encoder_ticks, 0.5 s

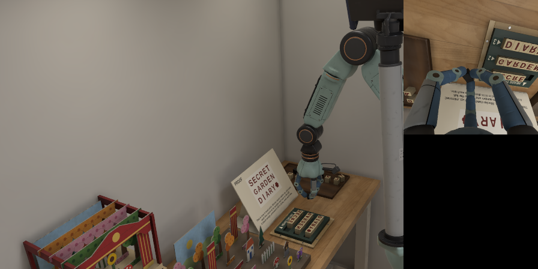R joints -25 27 125 -8 22 -67, 343 168 68, 0 0 -100, -17 98 0, 13, tips 0 -18 146, 6 3 146, -17 9 146. Torso joints 287. Base. Camera -822 1017 943, 86 -33 -39, -40 -91 -10
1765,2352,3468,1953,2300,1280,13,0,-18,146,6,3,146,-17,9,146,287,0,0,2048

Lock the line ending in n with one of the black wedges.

1539,2372,3486,1885,2280,1940,0,0,-14,144,3,1,144,-12,6,143,287,0,0,2048
